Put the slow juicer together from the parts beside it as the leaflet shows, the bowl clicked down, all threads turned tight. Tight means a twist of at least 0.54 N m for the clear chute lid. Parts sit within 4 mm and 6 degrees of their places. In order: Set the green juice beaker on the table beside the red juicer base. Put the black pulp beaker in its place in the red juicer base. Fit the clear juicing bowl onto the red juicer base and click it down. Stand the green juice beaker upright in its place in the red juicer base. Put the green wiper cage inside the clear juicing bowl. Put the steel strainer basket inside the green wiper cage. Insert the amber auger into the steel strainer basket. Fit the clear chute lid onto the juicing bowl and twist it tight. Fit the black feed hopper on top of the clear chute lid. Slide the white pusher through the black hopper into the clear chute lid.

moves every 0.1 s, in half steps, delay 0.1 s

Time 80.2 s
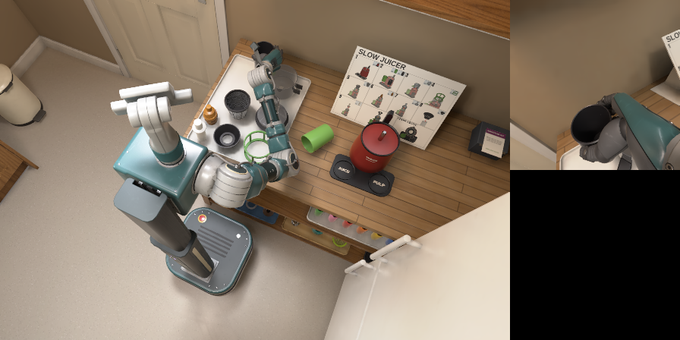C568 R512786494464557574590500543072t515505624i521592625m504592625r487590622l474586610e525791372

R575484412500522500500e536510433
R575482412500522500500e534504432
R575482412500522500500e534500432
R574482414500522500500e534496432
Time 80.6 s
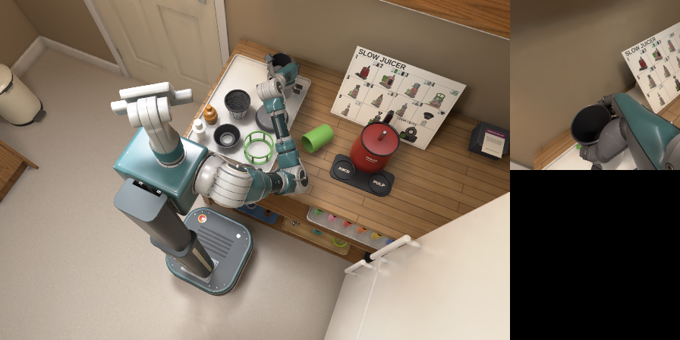C568 R530782474477557579596500528072t515505624i521592625m504592625r487590622l473586610e535793354

R574484414500522500500e532494431
R575484415500522500500e531490429
R576482413498522499500
R576482413498522499500
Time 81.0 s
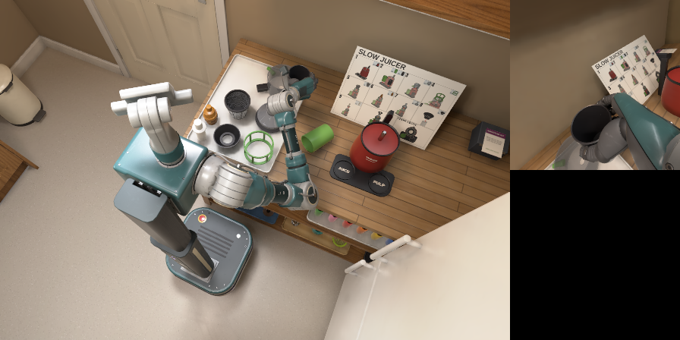C568 R544779459488557581599500514072t515505624i521592625m504592625r487590622l473586610e539792344

R574482414500522500500e526480426
R573482416500522500500e526474426
R573480416501522498500e521472426
R574482417501522498500e517470425
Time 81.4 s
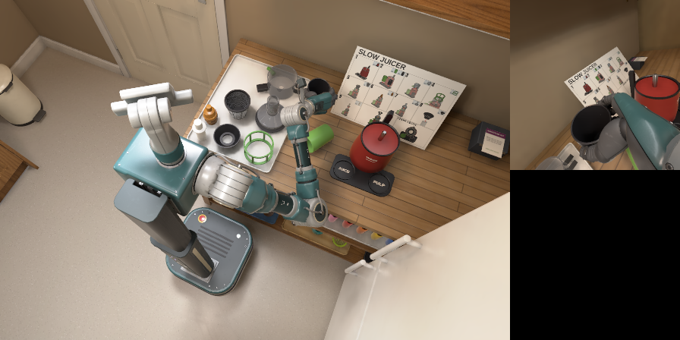C568 R560776441501557582600500499072t515505624i521592625m504592625r487590622l473586610e545788328

R575482415500522500500
R575482415498522499500
R573482416498522499500
R573486416500522500500e500472433
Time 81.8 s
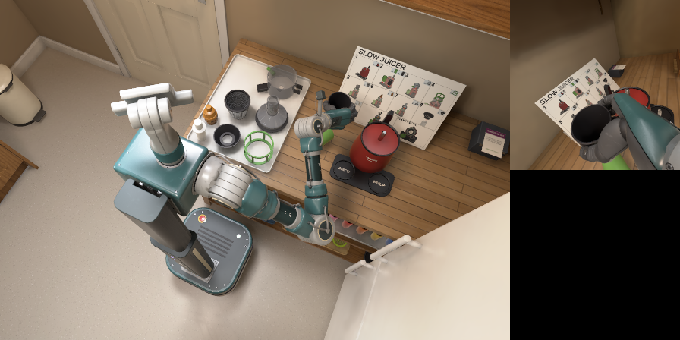C568 R577772423514557581599500483072t515505624i521592625m504592625r487590622l473586610e547782313

R573490416500522500500e493476436
R575492415498522499500e486486444
R575494415498522499500e481496452
R575496415500522500500e478500460
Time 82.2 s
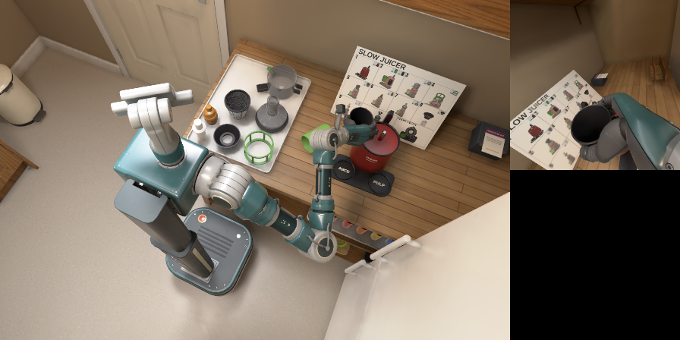C568 R593770406526557578595500469072t515505624i521592625m504592625r487590622l473587610e546777301

R574496417501522498500e479502465
R574496417501522498500e481504471
R574498417498518499500e482504477
R572500420500516500500e482502479
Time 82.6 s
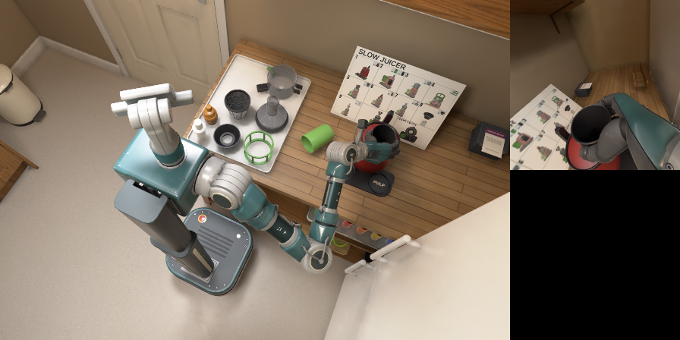C568 R610770388537557573589500455072t515505624i521592625m504592625r487590622l473587610e542777293

R560512432500512500500
R543528447500510500500t499531496m501491500
R524550470
R509566486e474524496
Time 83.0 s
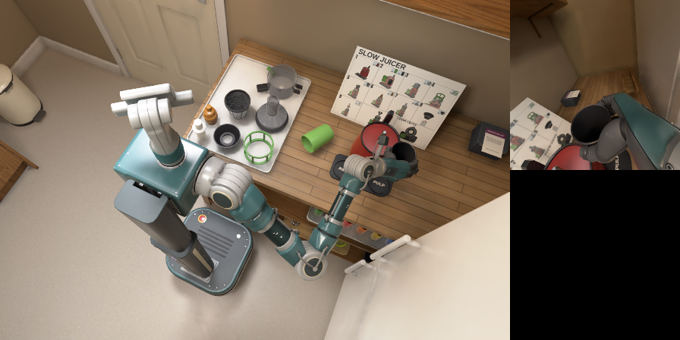C568 R623773374543557570585501447072t515505624i521592625m504592625r487590622l473587610e538779290

R499578497e473526497
R498578499e473528502
R497580501e472530506
R496580500e471528508
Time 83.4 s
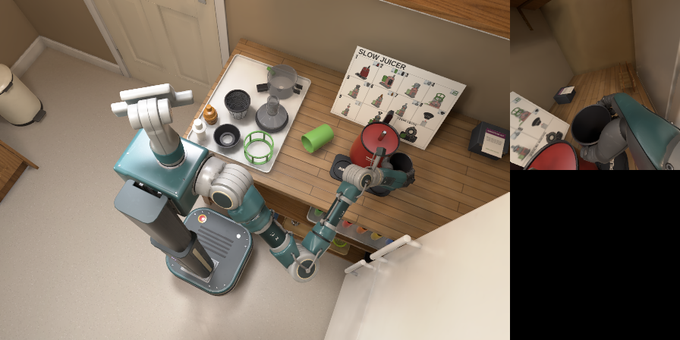C568 R625788372544557569584500446072t514505624i521592625m505592625r487591622l473587610e532784289

R496576500t502531496e473528509
R498566499e477524509
R498544499e486516508
R496522500e495506504
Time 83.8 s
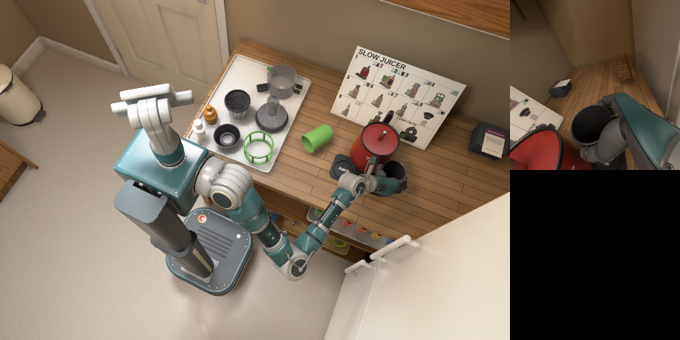C568 R625804372544557569584500446072t514505624i521592625m505592625r487590622l473588610e527790291

hold
hold
R498498499
hold
hold
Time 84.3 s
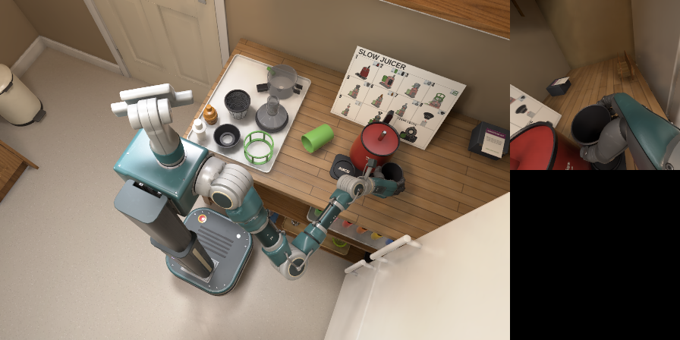C568 R625807372544557569584500446072t514505624i521592625m505592625r487590622l473588610e526791292

R495502504
R492506509499500497500
R493510507t503531496i499482500m500490499
R495512504
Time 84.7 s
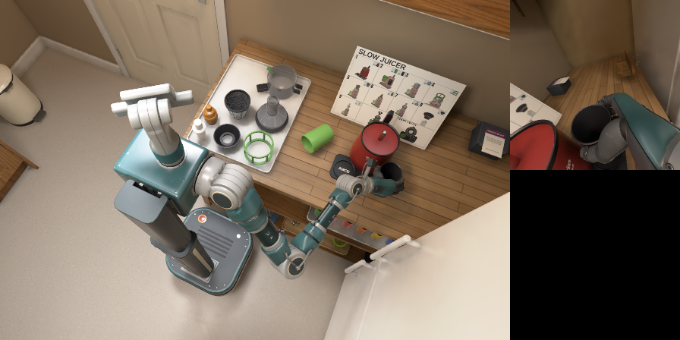C568 R624809373545557569584499446072t515505624i521592625m505592625r487590622l473588610e525792293

R497516501
R497520501
R497520501
R498516499
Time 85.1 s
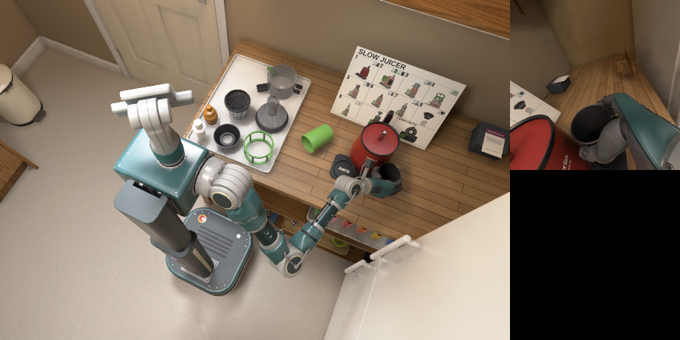C568 R624813374544557569584499446072t516505624i521592625m504592625r487590622l473588610e523794294

R498508499
hold
Rt500531496
hold
Rt499524499i500487501m500493500r500496500l500501500
Rt500508500i500496500m500498500r500499500
Rt500499500i500501500m500501500r500501500
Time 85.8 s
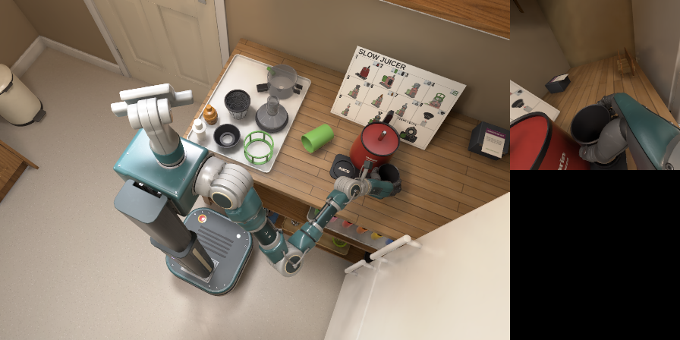C568 R624814374545557569584499446073t516504624i521592625m504592625r487590622l473588609e523795294

Rt500499500i500501500m500501500r500502500l500501500
Rt500499500i500502500m500502500r500502500l500502499
Rt500499500i500502500m500502500r500503500l500502499
Rt500494500i500505500m500505500r500505500l500506498
Rt500489499i500509499m500510500r500510500l499511496
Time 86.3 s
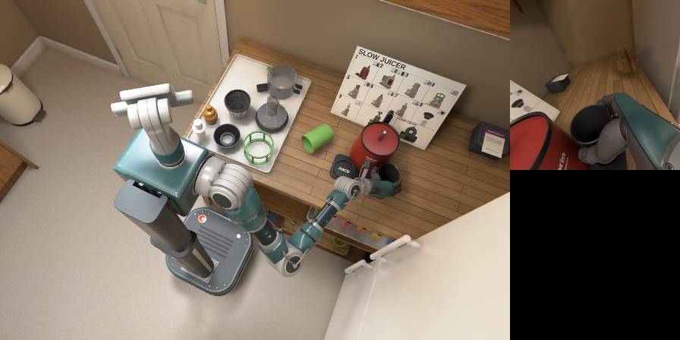C568 R624814374545557569584499446078t516502624i521595625m504594625r487593622l474588610e523795294

Rt499489499i500509499m500510500r500510500l500509496
Ri500504499m500505500r500507500l499508496
Ri500500501l499506497
Rl499504498
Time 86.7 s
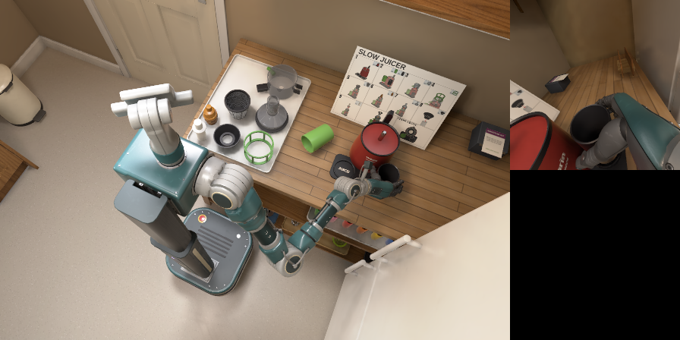C568 R624814374545557569584499446096t515489623i521604624m504605625r487604622l473600605e523795294

Rl500502499
hold
Rt500501500
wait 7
R488476485
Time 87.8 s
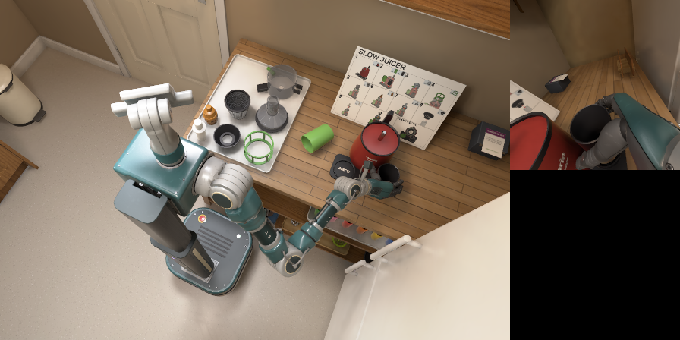C568 R624814374545557569584499446096t515490623i521604625m504605625r487605622l472603603e523795294

R479452473e499476461
R477440466e500470455
R479446470e498474463
R484466480e498484477
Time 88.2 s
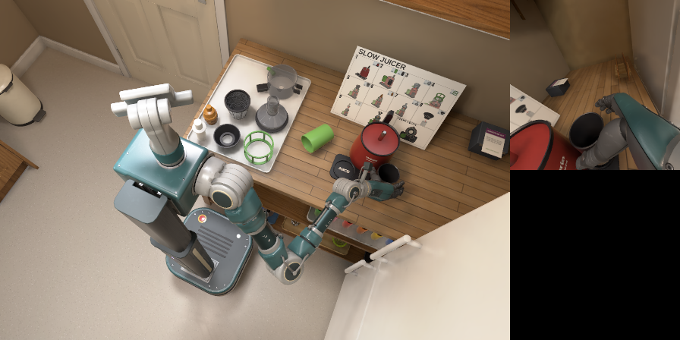C568 R621805368545557569584499446096t515490623i521604625m504605625r487605622l472603603e522791288

R492482490
hold
hold
hold
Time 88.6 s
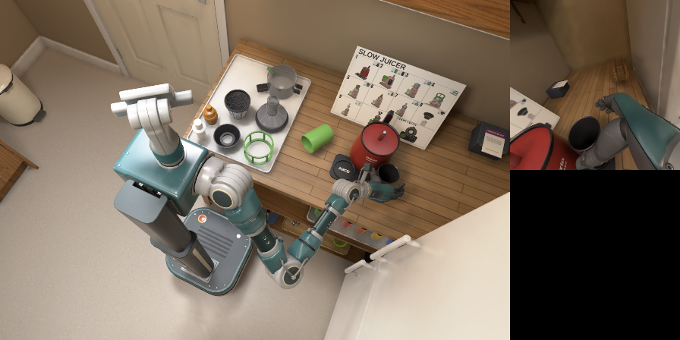C568 R620802366545557569584499446096t515490623i521604625m504605625r487605622l472603603e522789285

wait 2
Rr500499500
Rt500499500i501501500r500480500l500492504
Rt500498500i502502500m501501500r501449485l503464505
Ri502501500m502502500r502442460l507440485
Rr503462448l506448457
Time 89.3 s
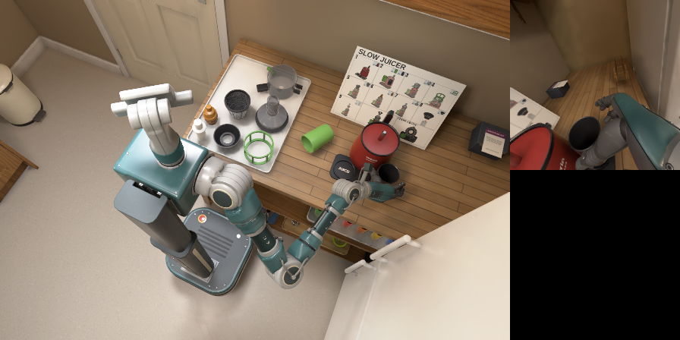C568 R620802366545557569584499446096t515488623i523606624m505605625r488564614l474577609e522789285

Rr502487462l503477454
Rl500497476
Rl500502493
R495494504t500507501i500497501m500497500r500500499l501501497
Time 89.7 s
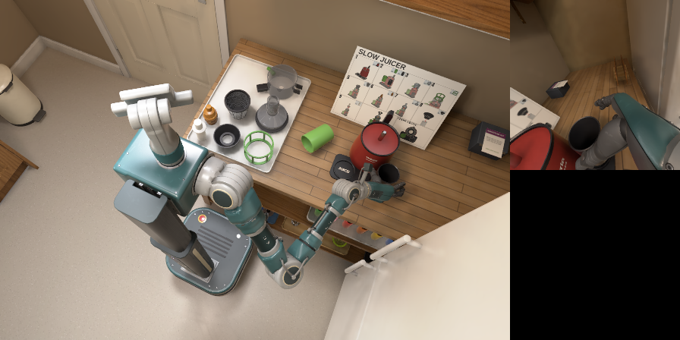C568 R620802366545557569584499446096t515488623i523605624m506606625r490540567l478538563e522789285

R487474525497498501500t500512501i500492501m500492500
R474452548496496502500t500515501i500489501m500488500
R464444572495496504500t500511500i500489500m500488500e546488529
R457448586492494505500t500505500i500491500m500489500e555486540
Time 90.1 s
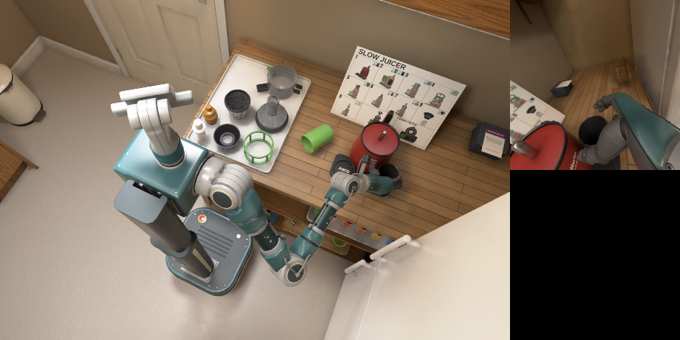C568 R616796373543558569585500448079t515502624i523595626m506596625r490540566l479539560e524788287

R453450593490492505500t500506500i500498500m500497500r500500499e562482549
R450452594490490505500t500514500i500495500m500494500r500500498l500500498e563480557
R448454593488490507500t500499500i501498500m500498500r500501500l500499500e564478564
R447456594488488507500t500495500m500499500r500500501e561476572
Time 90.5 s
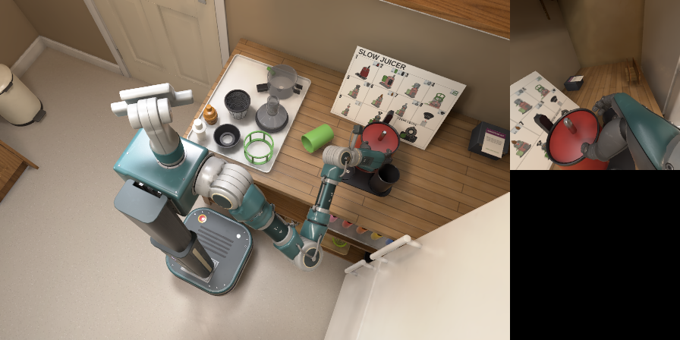C568 R607786392537564567588499452060t515513625i523588626m506588625r490540565l479539559e537785297

R445458593487488506500t500493500l500500501
R444466592486488508500
R444484592486488508500
R441502593487486506500
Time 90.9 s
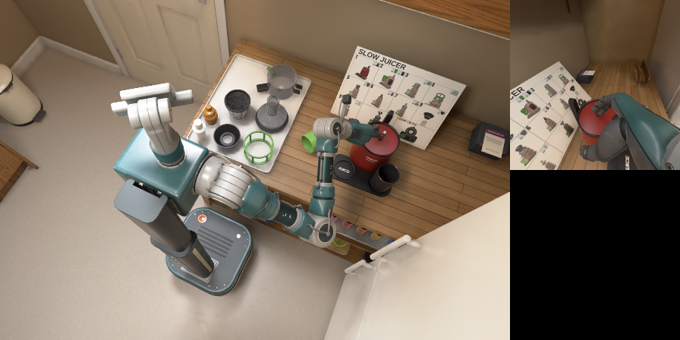C568 R596779411529573563591499459066t515506625i524587626m506588625r490540566l479539560e548781314

R438516593487486506500
R437522592487486506500e494510591
R435524591487486506500e490506591
R434526589485488505500e483506591
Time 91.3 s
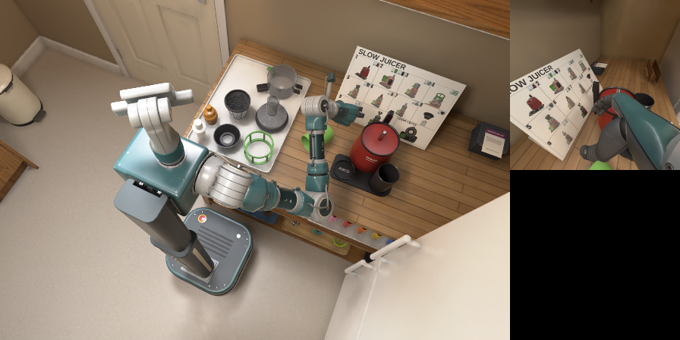C568 R583783430520580557595499468066t515506625i524587626m506588625r490540566l479539560e548784334

R433526587485488505500e475504591
R430526588485486505500e472502589
R428526587485486505500e469498587
R427526584483488504500
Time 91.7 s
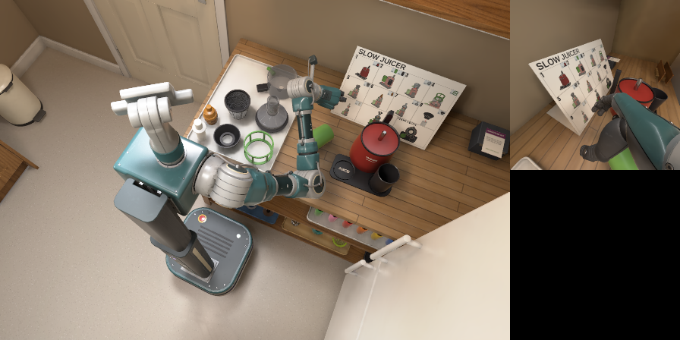C568 R567789451511587548598500478066t515506625i524587626m506588625r490540566l479539560e542784358

R426526583483488504500
R426528583485486502500
R422528581485486502500
R421528580485486502500e452478579
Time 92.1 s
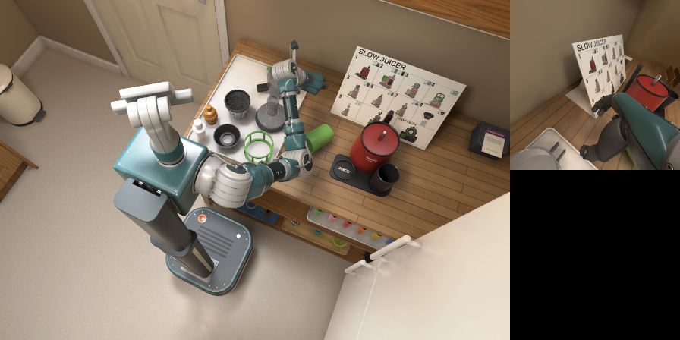C568 R552796468505592538599500487066t515506625i524587626m506588625r490540566l479539560e533783375

R419528579485488502500e449474577
R419528574485488502500
R420528570487490501500
R426524564490492501500
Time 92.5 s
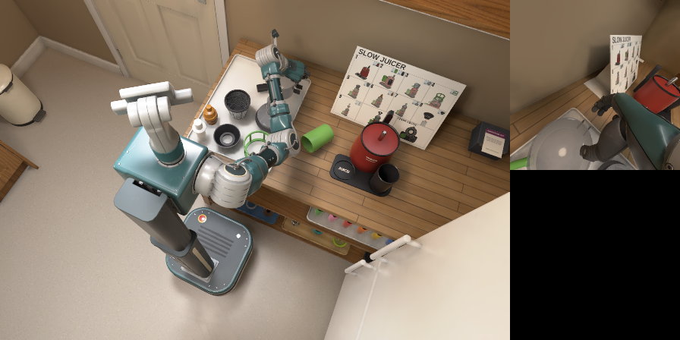C568 R538801482501596528600500495066t515506625i524587626m506588625r490540566l479539560e524779387

R448516541494494501500
R475506517
R494500501
R498498499501500498500
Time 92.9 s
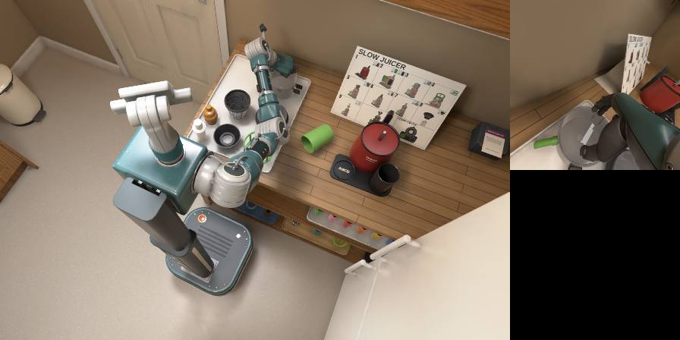C568 R529805490500597525600500498066t515506625i524587626m506588625r490540566l479539560e515775396

hold
hold
hold
hold
R497522501
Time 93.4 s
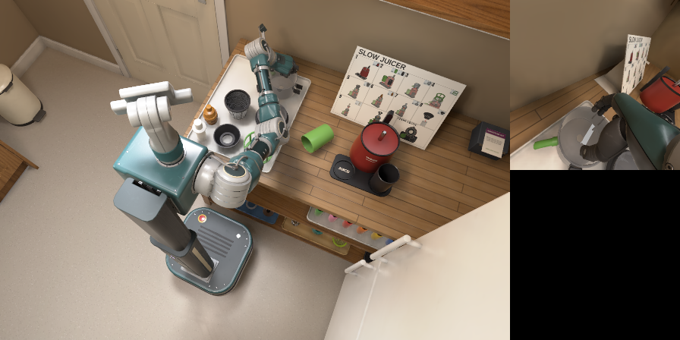C568 R529804490501597525600500498066t515506625i524587626m506588625r490540566l479539560e515775396

R495546504
R493560503
R494556501
R497548498
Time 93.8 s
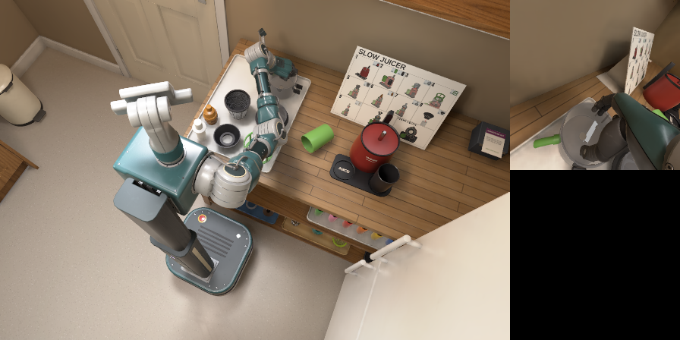C568 R529814491501597525600500498066t515506625i524587626m506588625r490540566l479539560e512778395

R498534499
R498518499500500500500
R497506498
hold
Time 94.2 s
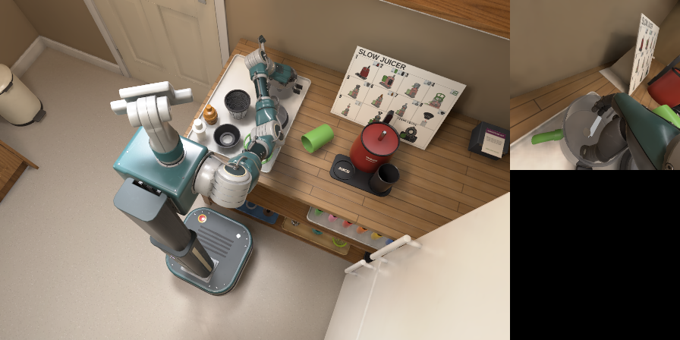C568 R529820491501597525600500498066t515506625i524587626m506588625r490540566l479539560e511779395

hold
R498498499t500496500i500504500m500503500
Rt500489500i500509500m500509500
Rt500482498i500514500m500514500
Rt500482496i499511499m500512500
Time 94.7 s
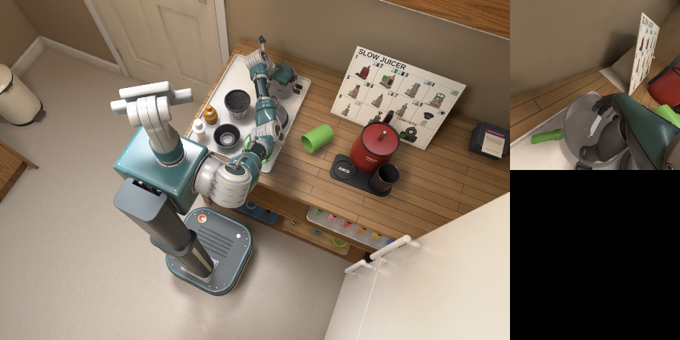C568 R529820491500597525600500498080t515500625i524594626m506594626r490540566l479539560e511779395

Rt500484495
Rt500483495m500511499
Rt501484495m500514498
Rm500516497
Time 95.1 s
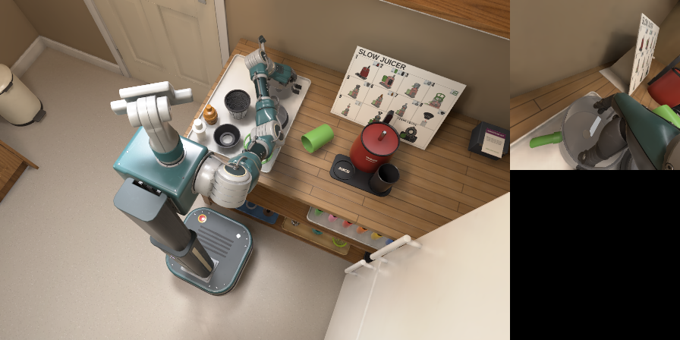C568 R529820491501597525600500498085t514496624i523599626m506593627r490540566l479539560e511779395

Rt502485495m500517496
Rm500519496
Rt503485495m500521495
Rt503485496m500523495
Rt504484496m500524494
Rm499525493
Rt504484495m499525492
Rm499525492
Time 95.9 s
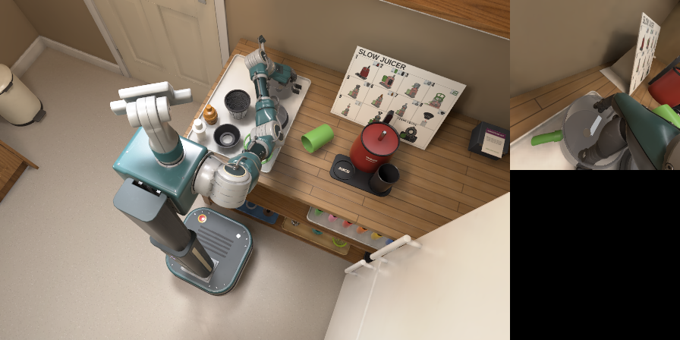C568 R528820491500597525600501498084t515499625i523599626m506597627r490540566l479539560e511779395

Rm500526492
Rt504482495m500527492
Rt506481494m500528491
Rt505481495m499528491
Rt503480494m499528490
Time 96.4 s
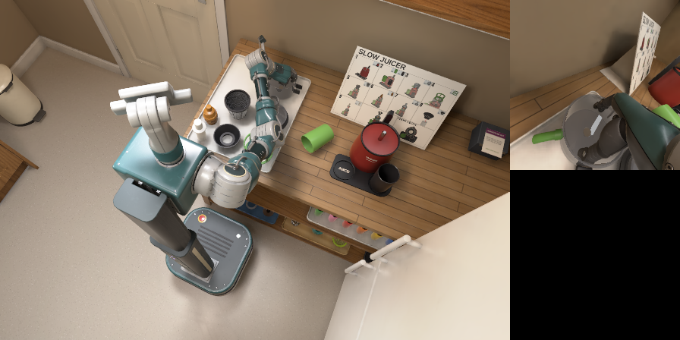C568 R529820491499597525600501498083t518501625i523599626m506599626r490540566l479539560e511779395

Rm499529490
hold
Rt500479494m499529490
Rt499478494m499529489
Rt501477494
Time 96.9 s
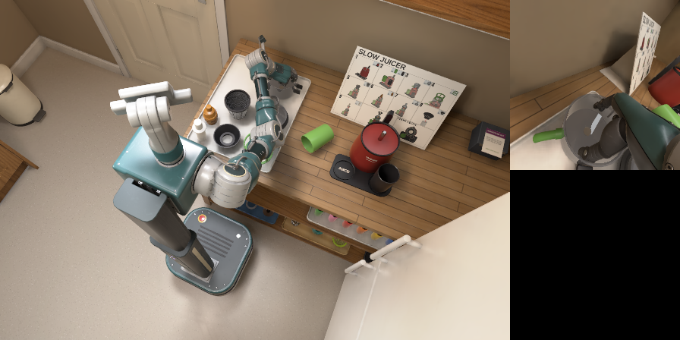C568 R528820491499597525600501498083t517502625i523599626m506602626r490540566l479539560e511779395

Rt499476493
Rt501475493m500527489
Rm500526489
Rt499474492
Rt501473492
Rt499473492
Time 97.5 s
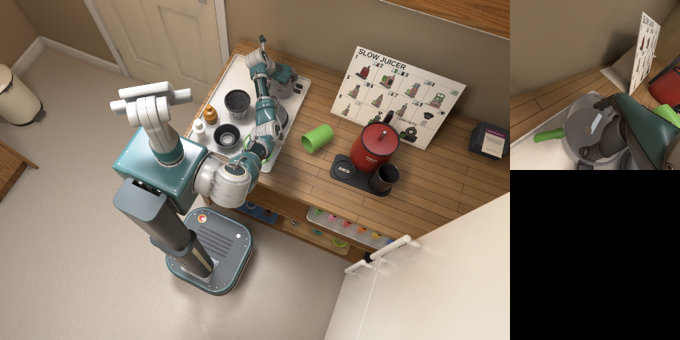C568 R528820491499597525600501498082t516503625i523599626m507603626r490540566l479539560e511778395

Rt501472492
Rt499471491
Rt501471491
Rt500470490
Rt500469489m498528489
Rt500468489
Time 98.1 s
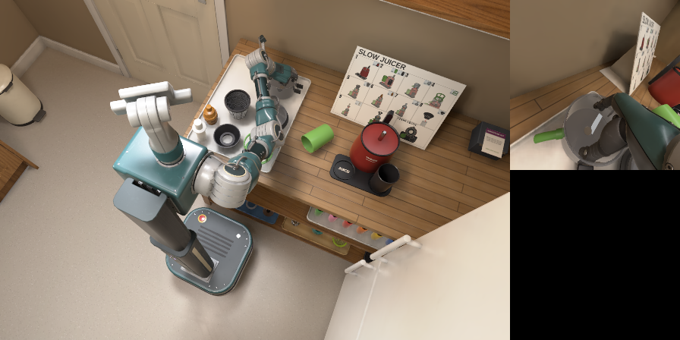C568 R529820491499597525600501498082t516503625i523599626m507602625r490540566l479539560e511779395

Rt500467489
Rt500467488
Rt500465487
Rt500464486
Rt500463485m498529489
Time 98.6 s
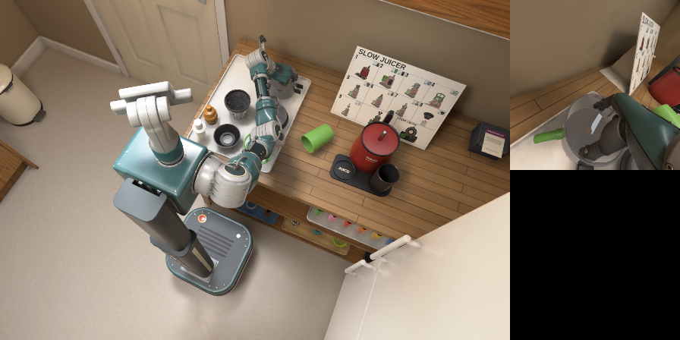C568 R529820491500597525600501498083t515502626i523599626m507602626r490540566l479539560e511779395

Rt501462484
Rt501460482
Rt500459481
Rm498530489
Rt500475492i501503499m499513496
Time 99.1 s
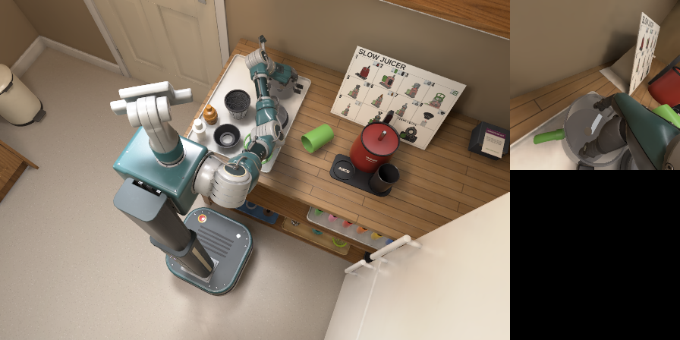C568 R529820491500597525600501498083t515502627i523599626m506602626r490540566l479539560e511779395

Rt500493497i501497499m500496499
Rt500500498i501494499m500490500
Rt500503498i500493499m500489500
Rt500501499i500493499m500495500
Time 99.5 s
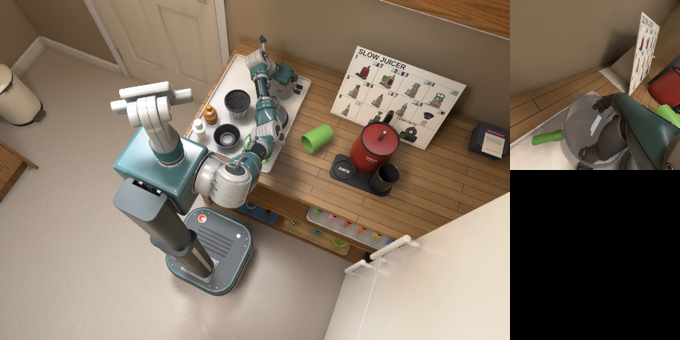C568 R529820490500597525600500498077t515502625i524593626m506595625r490540566l479539560e511779395

Rt500503500i500496500m500496500
Rt500505500i500499500m500497500
Rt500519499i499493500m500490499r500500498l500500498
Rt501529496i499487500m500485498r500500497l501500497
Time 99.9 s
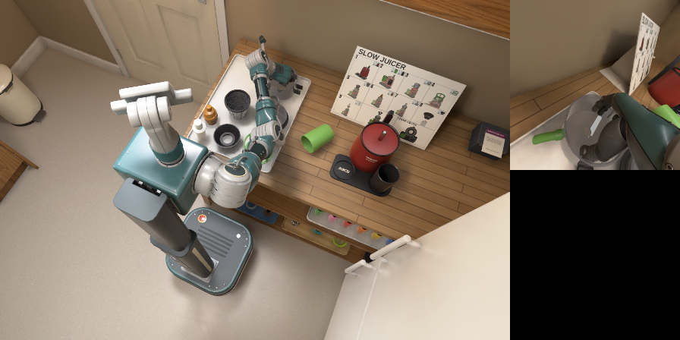C568 R529820491500597525600500498065t516508625i524589626m506588625r490540566l479539560e511779395

Rt499494500i500501500m500502500r500501500l501500500
Ri501506500l500500501
Rr500500502
Rl500500501
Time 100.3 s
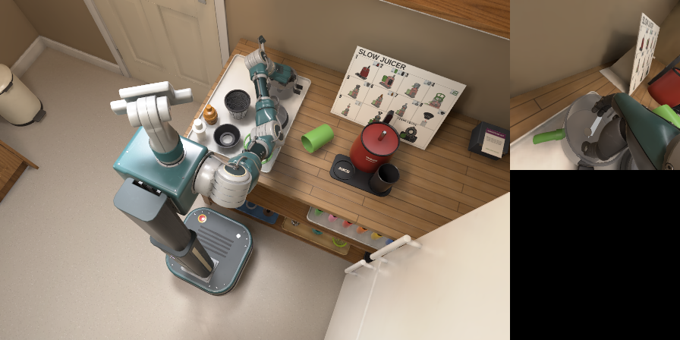C568 R529820491500597525600500498065t515508625i524587626m506587625r490540566l479539559e511779395

R498494499
R498470499e510486506
R497444498
R498430499
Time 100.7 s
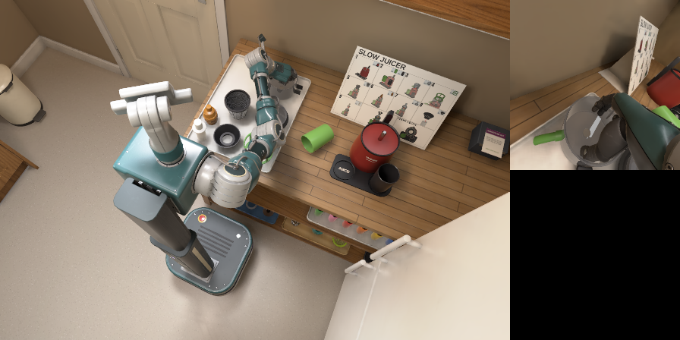C568 R529816491501597525600500498067t515506625i524588626m506588625r491540566l479539560e512778395

R496430500
R497432501
R497440501
R498458499
